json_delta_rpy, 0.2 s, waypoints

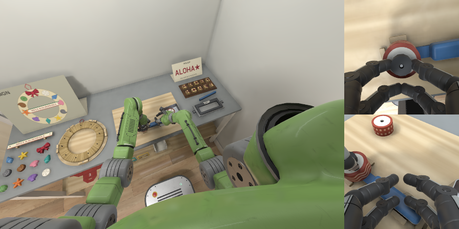R 545 -80 62, 55 47 -69, 65 -76 0, 5, tips 18 -11 146, 18 10 147, -18 11 147, -18 -11 147. L 512 37 60, 0 0 -100, -14 -99 0, 22, tips 19 19 146, 18 -20 146, -18 -5 141, -18 5 141. Base. Camera 97 -23 832, 50 -17 -85, -33 -94 0

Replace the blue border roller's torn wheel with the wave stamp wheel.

{"right": {"position": {"x": -1.4, "y": -0.1, "z": -4.2}, "rotation": {"roll": 0.4, "pitch": 0.0, "yaw": 0.1}, "grip": 0.10, "thumb": {"thumb_x": 0.0, "thumb_y": -5.5, "thumb_z": 0.0}, "index": {"index_x": 0.0, "index_y": 6.0, "index_z": 0.0}, "middle": {"middle_x": 0.0, "middle_y": 8.5, "middle_z": 0.5}, "ring": {"ring_x": 0.0, "ring_y": -7.5, "ring_z": 1.0}}, "left": {"position": {"x": 0.6, "y": 1.6, "z": 0.2}, "rotation": {"roll": -0.1, "pitch": -0.4, "yaw": -7.0}, "grip": 0.06, "thumb": {"thumb_x": -0.5, "thumb_y": -14.8, "thumb_z": -5.9}, "index": {"index_x": 0.0, "index_y": 21.6, "index_z": -9.5}, "middle": {"middle_x": 0.0, "middle_y": 12.4, "middle_z": -6.4}, "ring": {"ring_x": 0.0, "ring_y": -12.5, "ring_z": -6.5}}, "base": {"forward": -0.7, "left": 0.9, "turn_left": 0.0}}
